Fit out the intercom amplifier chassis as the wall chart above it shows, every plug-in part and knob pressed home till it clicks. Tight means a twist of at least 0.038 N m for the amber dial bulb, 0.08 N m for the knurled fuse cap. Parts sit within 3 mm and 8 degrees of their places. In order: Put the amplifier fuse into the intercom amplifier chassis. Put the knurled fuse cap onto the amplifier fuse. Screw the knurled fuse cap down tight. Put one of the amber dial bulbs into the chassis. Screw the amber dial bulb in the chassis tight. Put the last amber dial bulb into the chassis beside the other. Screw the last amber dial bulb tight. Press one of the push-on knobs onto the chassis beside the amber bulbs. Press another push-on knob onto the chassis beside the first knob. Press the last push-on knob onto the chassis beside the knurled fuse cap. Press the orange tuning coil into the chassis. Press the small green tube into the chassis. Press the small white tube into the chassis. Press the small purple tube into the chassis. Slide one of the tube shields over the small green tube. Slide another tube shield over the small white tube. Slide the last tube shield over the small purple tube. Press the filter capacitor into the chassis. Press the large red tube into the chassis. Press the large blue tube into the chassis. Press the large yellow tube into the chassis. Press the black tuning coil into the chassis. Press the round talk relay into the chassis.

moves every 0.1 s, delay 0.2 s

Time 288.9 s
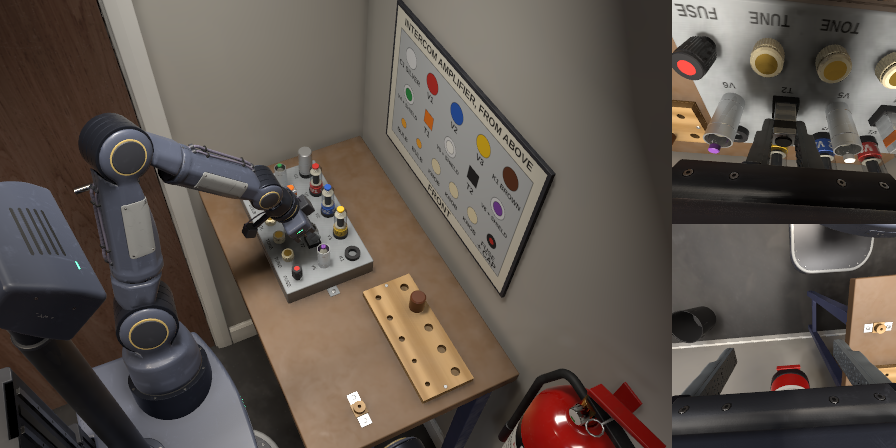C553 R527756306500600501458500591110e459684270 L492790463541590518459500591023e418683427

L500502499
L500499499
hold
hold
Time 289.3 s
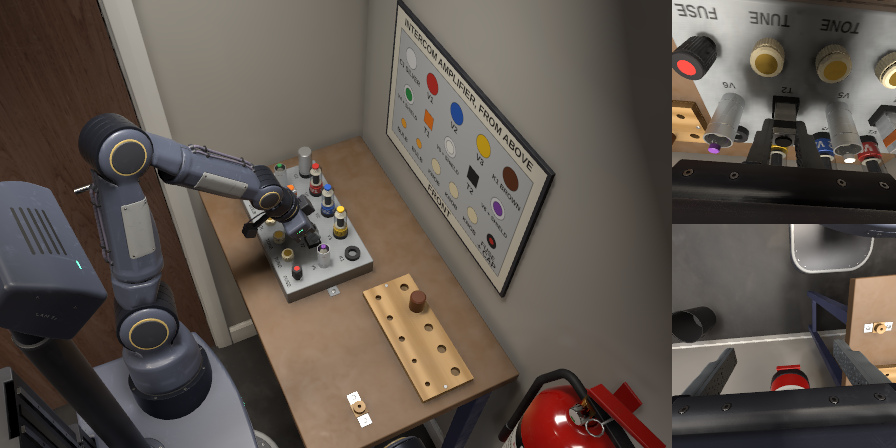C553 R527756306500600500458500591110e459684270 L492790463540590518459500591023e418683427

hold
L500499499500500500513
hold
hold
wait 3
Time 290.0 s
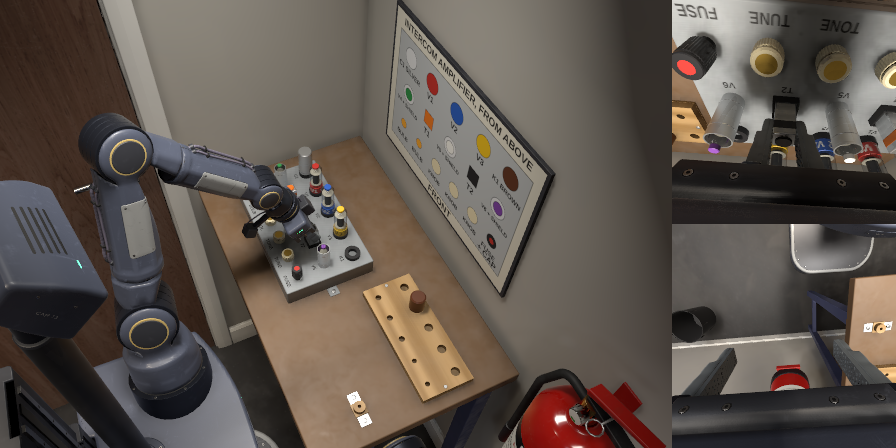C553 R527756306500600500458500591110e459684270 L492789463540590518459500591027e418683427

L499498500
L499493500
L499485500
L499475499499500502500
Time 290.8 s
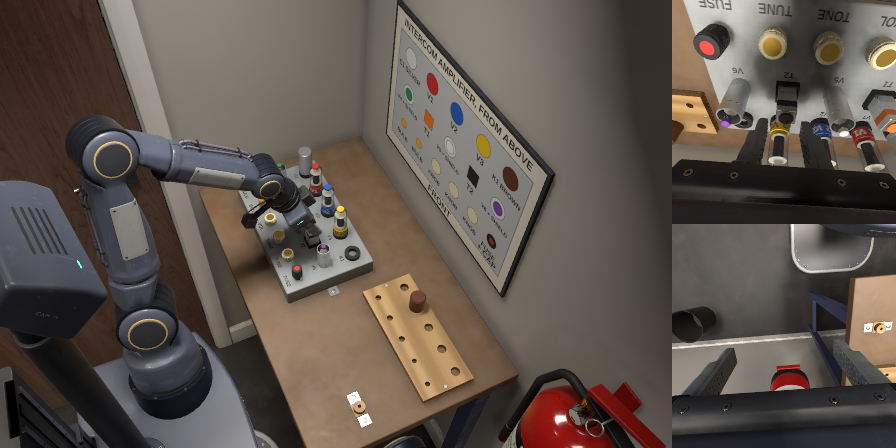C553 R527756306500600500458500591110e459684270 L493778462537592517458500591036e412682425

L535491475494500512500
L541499470494500512500
L544505468495500511500
L545509467495500511500
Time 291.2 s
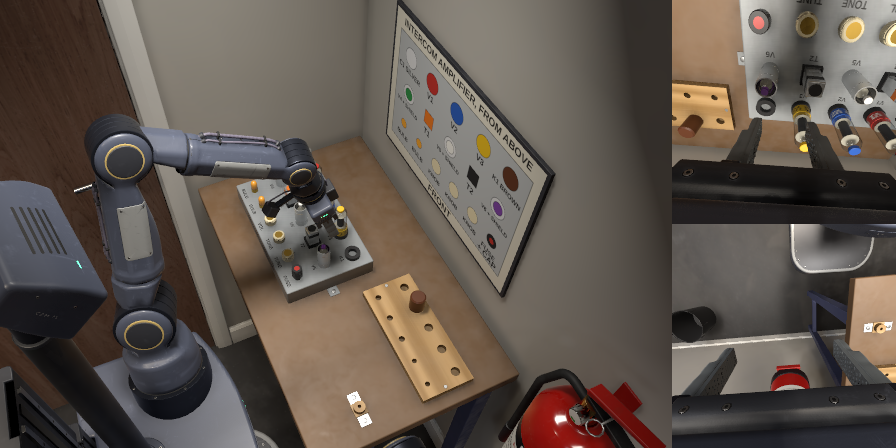C553 R527756306500600500458500591110e459684270 L505772453521597510458500591049e427683426

L545511467495500511500
L544513469496500509500
L546514468497501506500
L545516470498500503500
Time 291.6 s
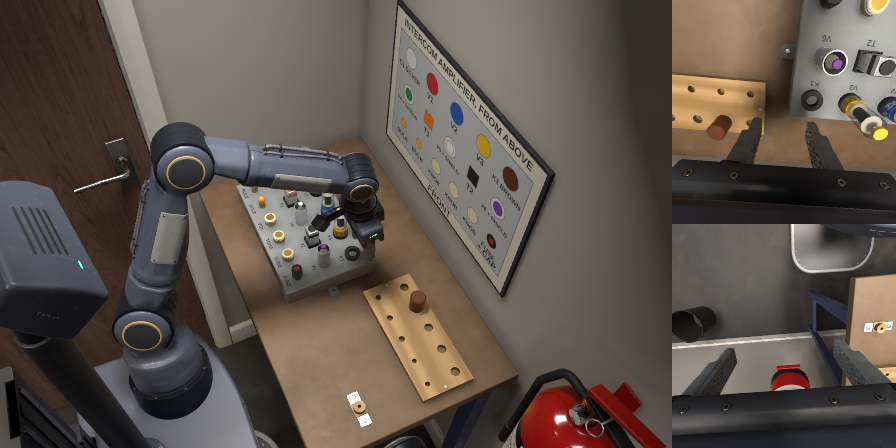C553 R527756306500600500458500591110e459684270 L524776440504600503458499591049e453691424

L543517472
L535518476
L527518482
L515515491
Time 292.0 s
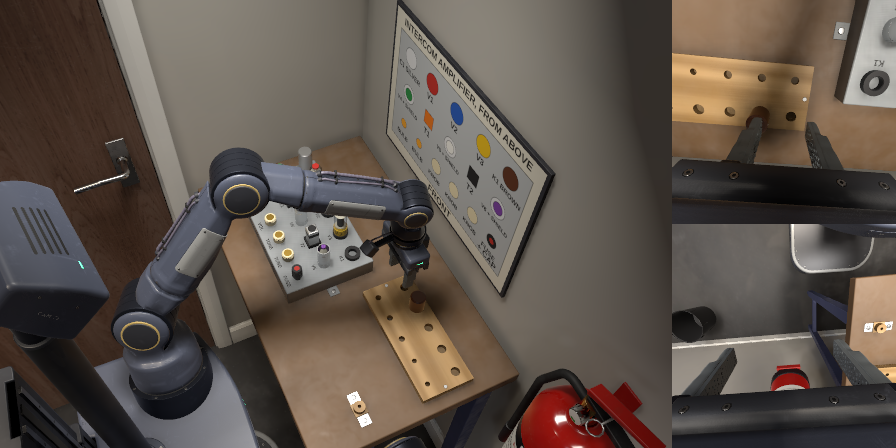C553 R527756306500600500458500591110e459684270 L543783427499600500458499591049e470701419

L505511497
L500506500
hold
hold
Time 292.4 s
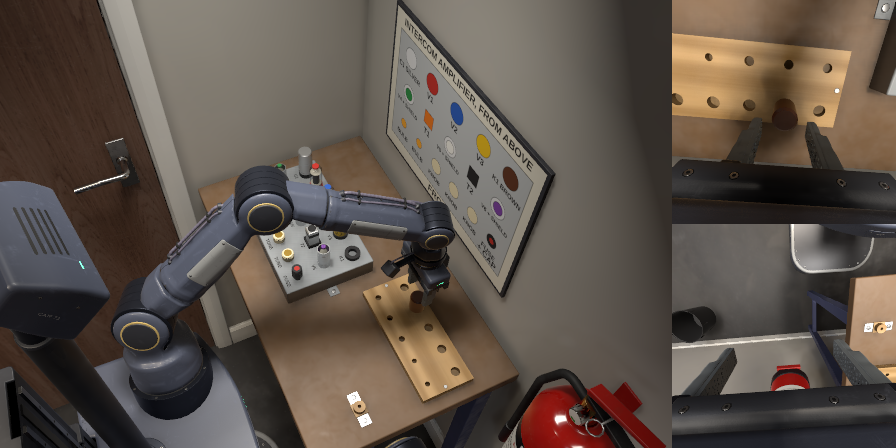C553 R527756306500600500458500591110e459684270 L549789424500600500458500591049e475704418

hold
L498502501
L498506501
L498513501
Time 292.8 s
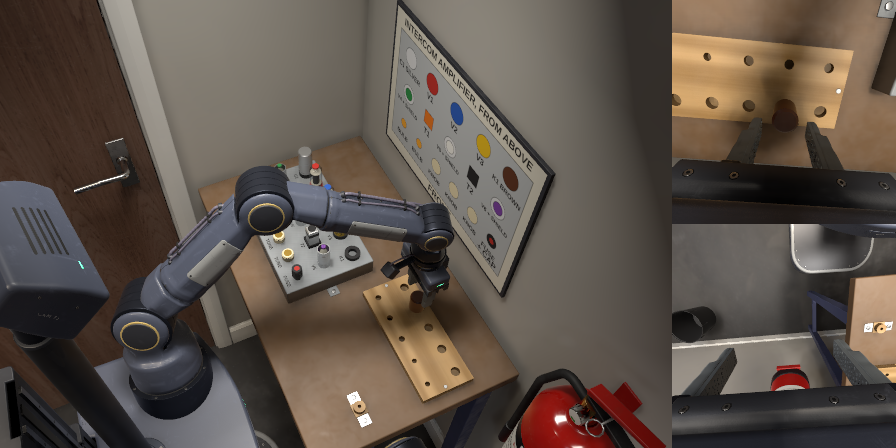C553 R527756306500600500458500591110e459684270 L549790424500600500458500591049e475705418

L499519501
L499519501
L499517501
L499512500
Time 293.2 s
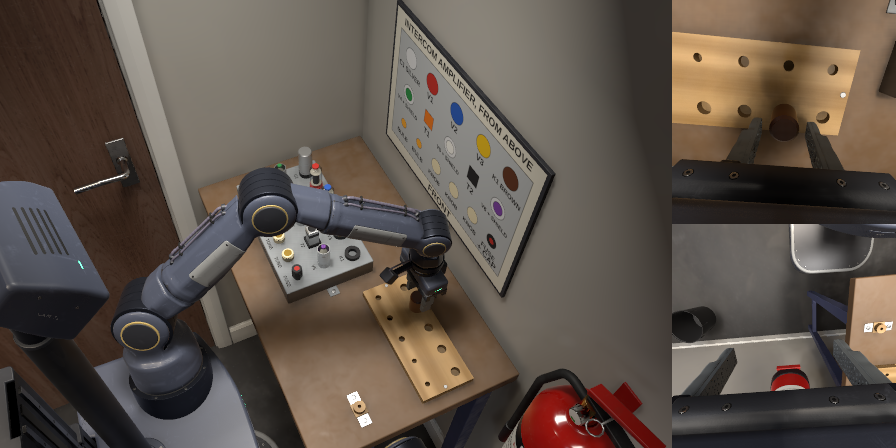C553 R527756306500600500458500591110e459684270 L549797424500600500458500591049e477707418

L499508500
hold
hold
L499499500
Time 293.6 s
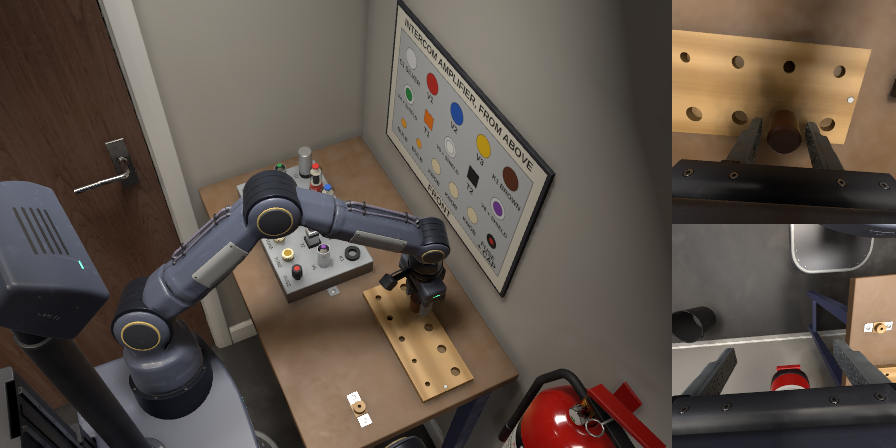C553 R527756306500600500458500591110e459684270 L548801424500600500458500591049e478708418

L499499500500500499460
L499499500500500500460
L499499500500500500460
hold
L499499500500500500464
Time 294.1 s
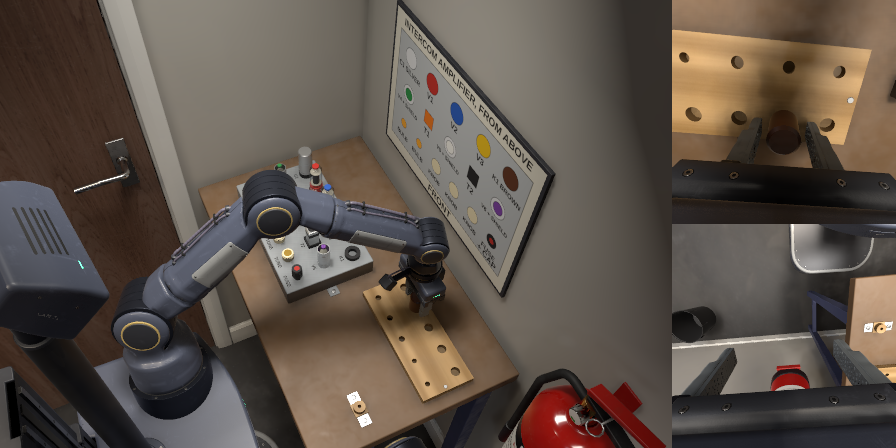C553 R527756306500600500458500591110e459684270 L549801424500600500458500591036e478708418

hold
L499496500
L499490500
L496480503
L491471507
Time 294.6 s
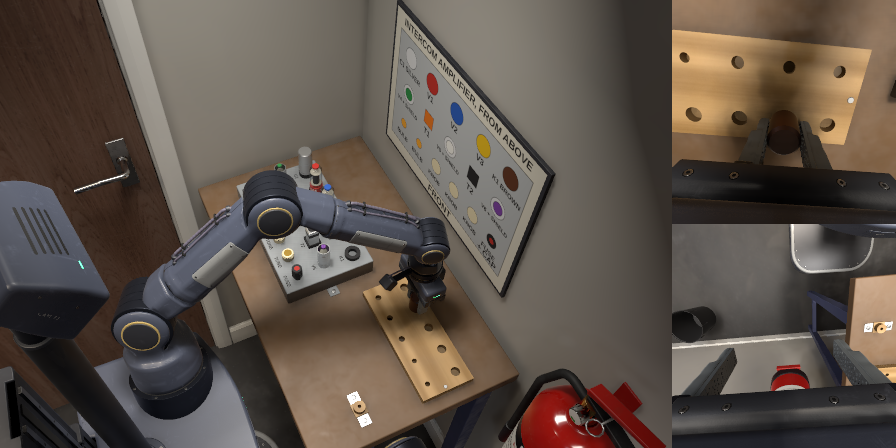C553 R527756306500600500458500591110e459684270 L548800424500600500458500591033e477707418

L482467514
L472470522
L464477530
L459483535
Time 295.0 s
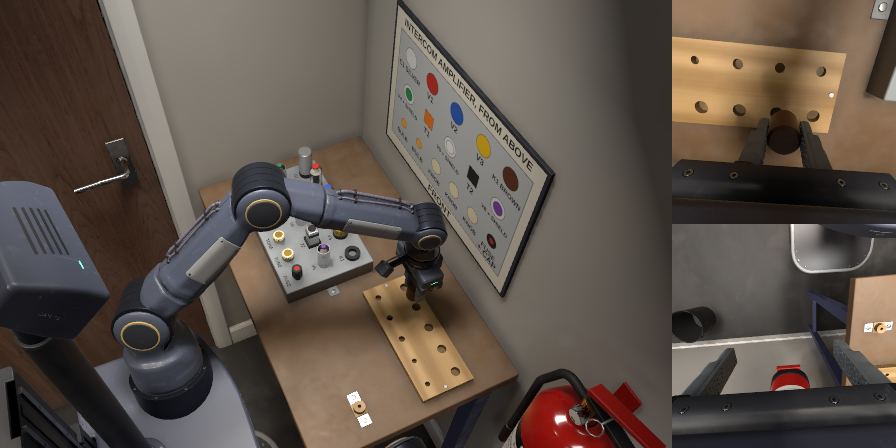C553 R527756306500600500458500591110e459684270 L544788428500600501458500591033e469700421

L457488536
L456491536
L461494532
L466496528
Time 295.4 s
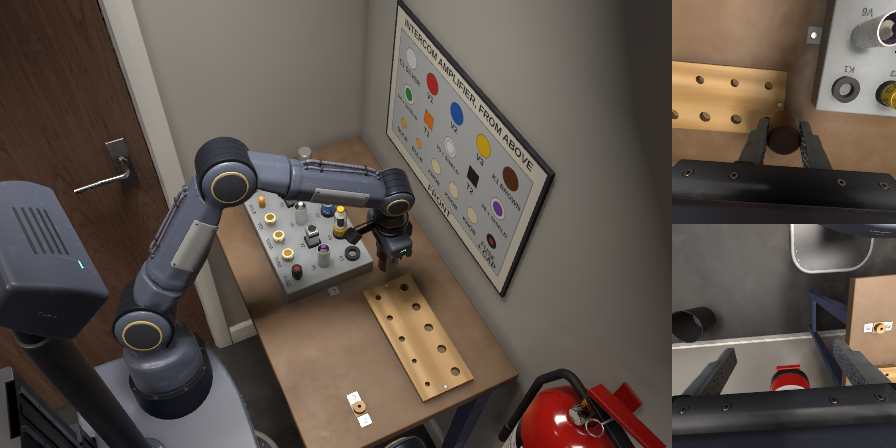C553 R527756306500600500458500591110e459684270 L527782442500600500458500591033e454693427

L475499520
L485503512
L493504505
hold
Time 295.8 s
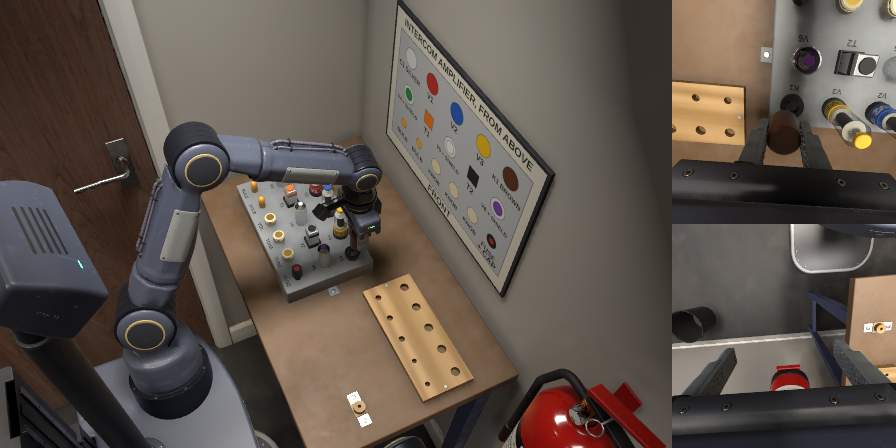C553 R527756306500600500458500591110e459684270 L515781453500600500458500591033e447690430

hold
hold
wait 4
L499505499
L499512499
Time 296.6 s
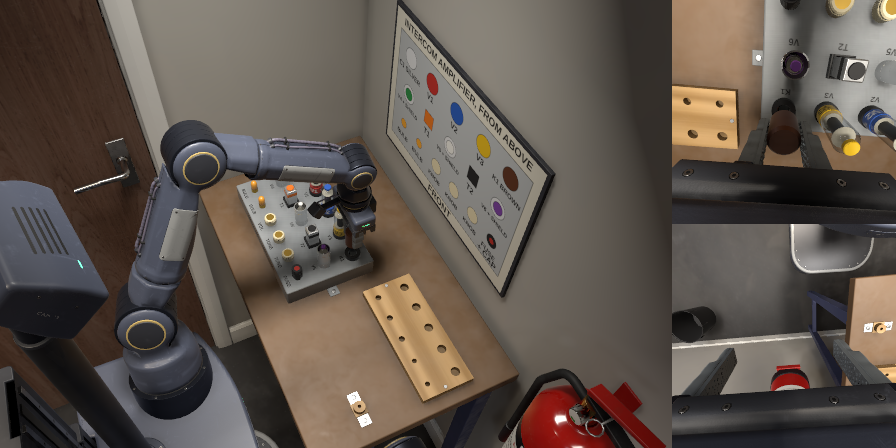C553 R527756306500600500458500591110e459684270 L514782454500600500458500591033e447690430

L499515499
L500514500
L499510500
L499506500
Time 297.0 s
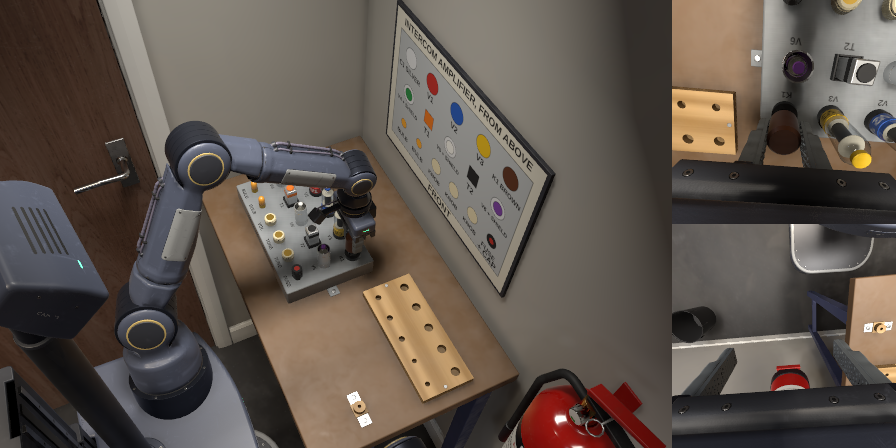C553 R527756306500600500458500591110e459684270 L514788453500600500458500591033e449692431

L499504499
L499505499
L499507499
L499508499
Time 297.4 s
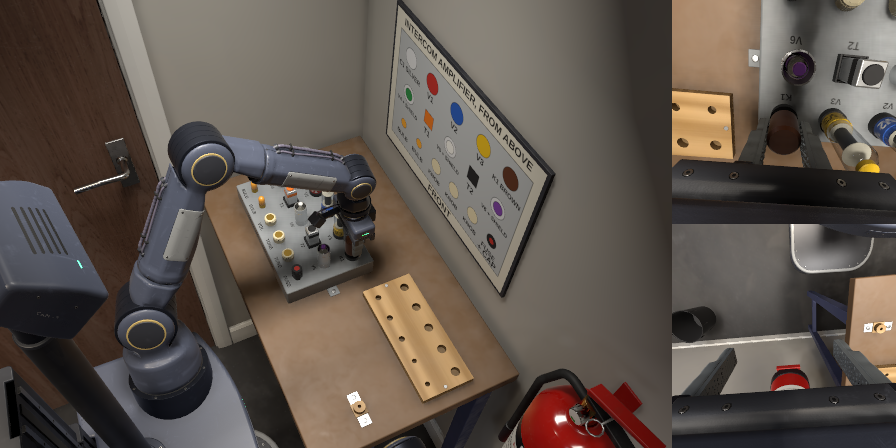C553 R527756306500600500458500591110e459684270 L514789454500600501458499591033e449692431

L499509499
L499510499
L499510499
L499510499
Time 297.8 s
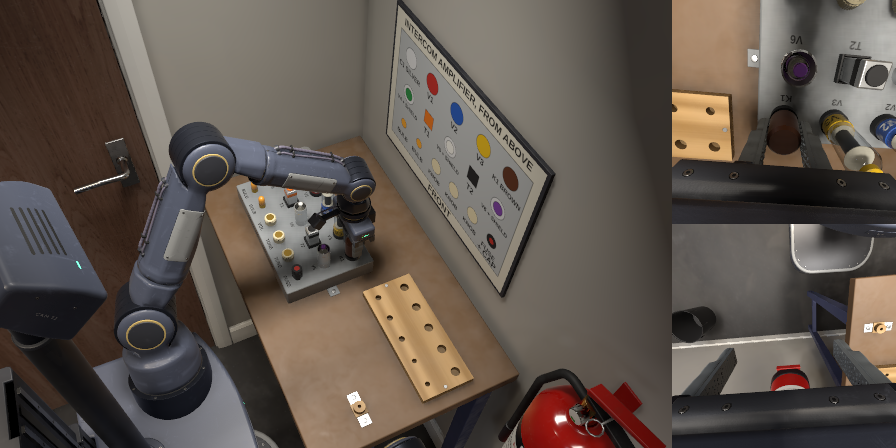C553 R527756306500600500458500591110e459684270 L514791454500600501458499591033e450693431

L499511499
L499510499
L499505499
L499500499
L499499499
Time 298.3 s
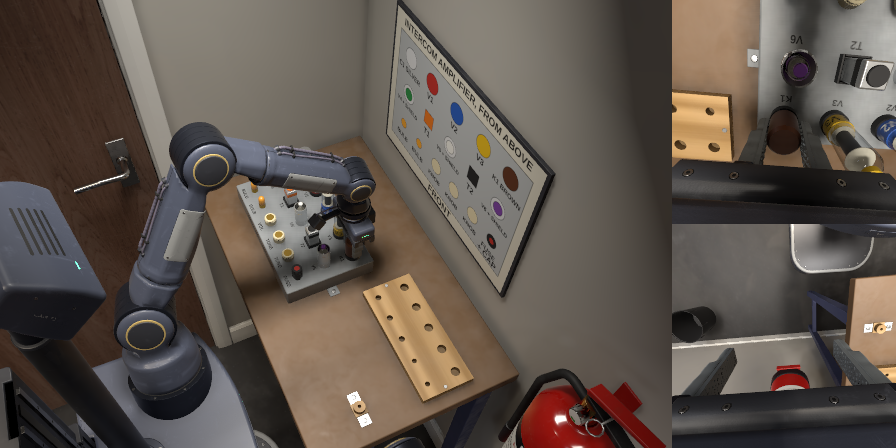C553 R527756306500600500458500591110e459684270 L514791454500600501458500591033e450693431

hold
hold
hold
L499499499500500500513
hold
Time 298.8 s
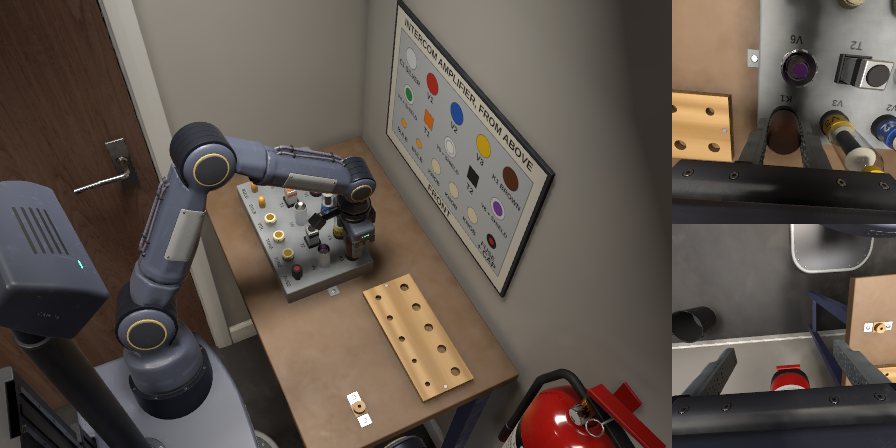C553 R527756306500600500458500591110e459684270 L514791454500600500458500591033e450692431

hold
hold
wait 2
L499499500
L499495500
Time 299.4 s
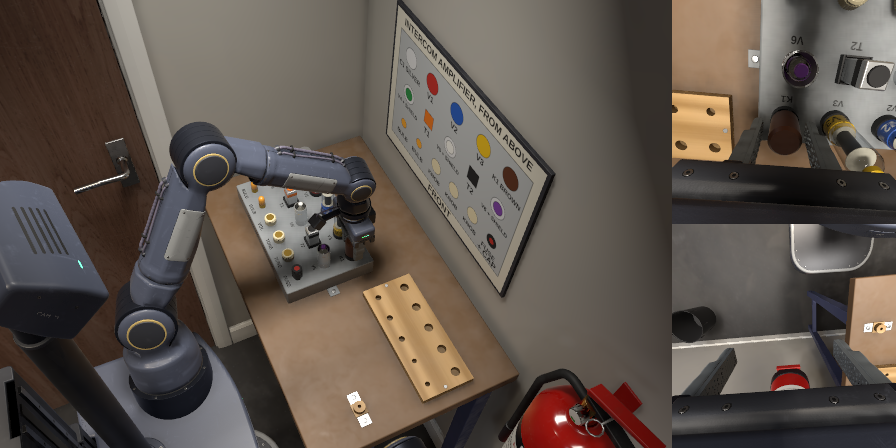C553 R527756306500600500458500591110e459684270 L514791453500600500458500591046e450692431

L499488500
L499477500
L497469499
L488465498
L478464496
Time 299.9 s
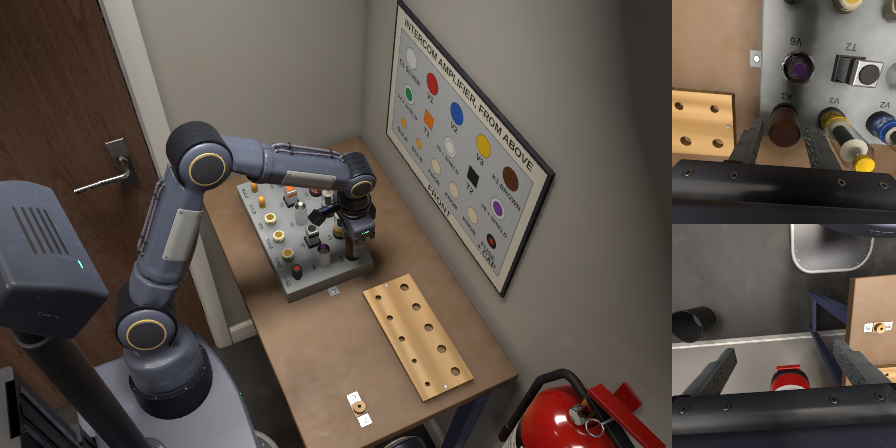C553 R527756306500600500458500591110e459684270 L514784453500600500458500591046e446690430

L467465493
L459466492
L456469492
L456471492
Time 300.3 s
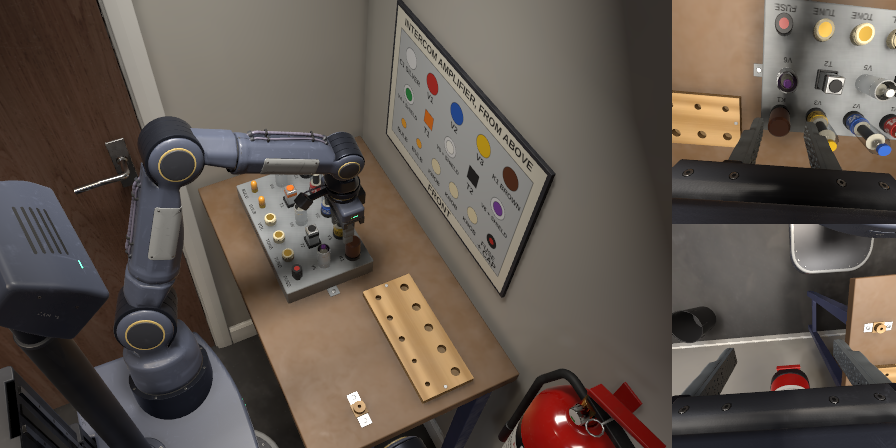C553 R527756306500600500458500591110e459684270 L504770451500600500458500591046e430684427

L456472492
L458474492
L465479493
L471483494
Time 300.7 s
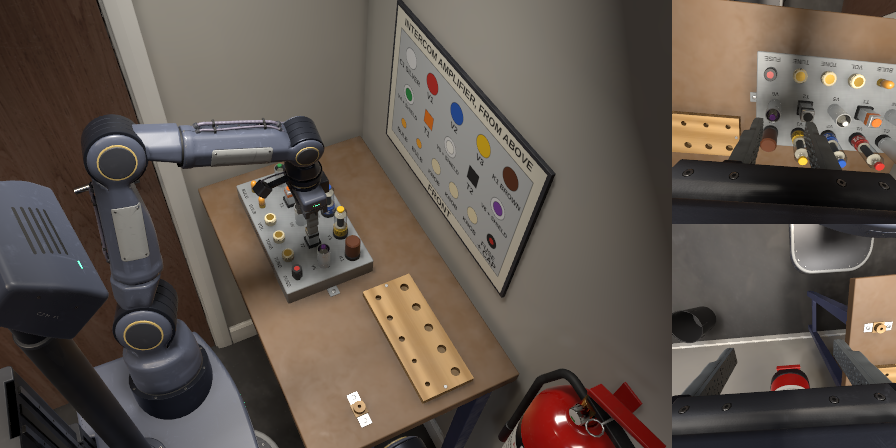C553 R527756306500600500458500591110e459684270 L486758448501600501458500591046e411682424

L481489496
L488493498
L494496499
hold
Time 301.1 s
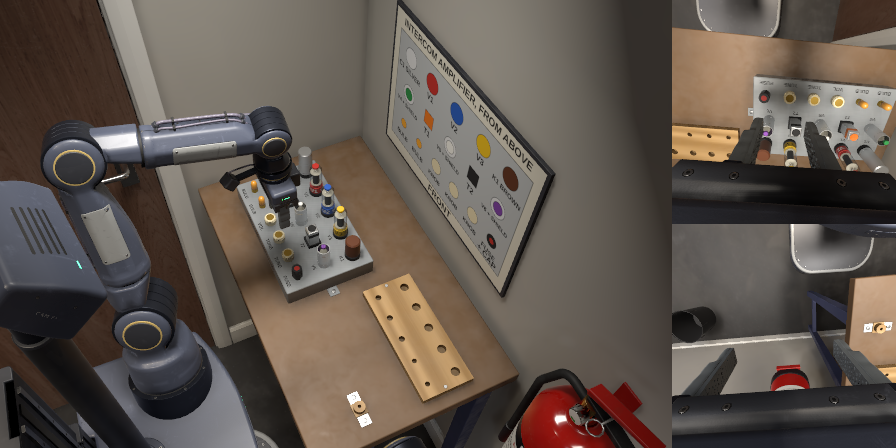C553 R527756306500600500458500591110e459684270 L475751446500600501458500591046e401683422

hold
hold
hold
hold
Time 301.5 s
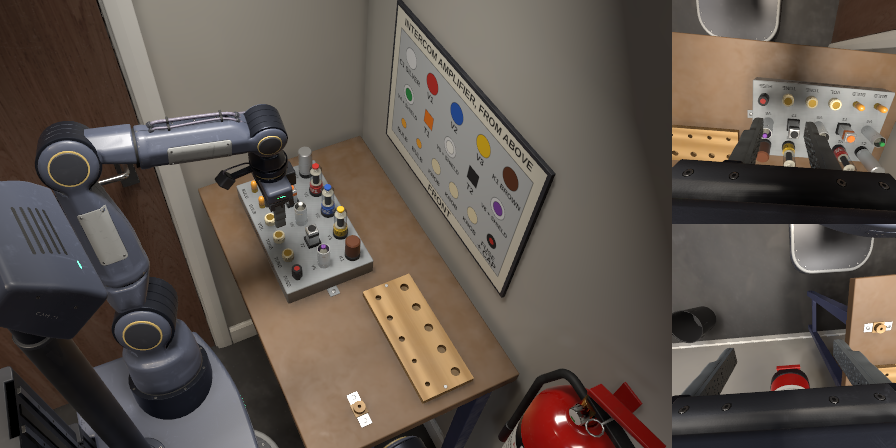C553 R527756306500600500458500591110e459684270 L475751446500600500458500591046e401683422

hold
hold
hold
hold
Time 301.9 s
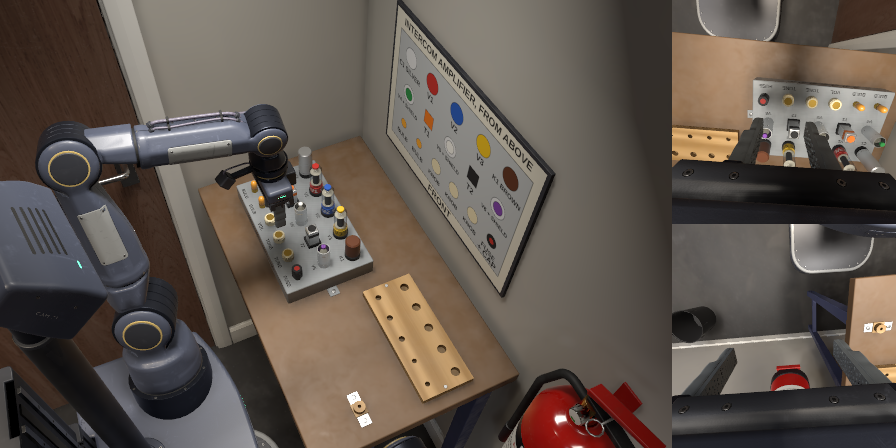C553 R527756306500600500458500591110e459684270 L475751446500600500458500591046e401683422

hold
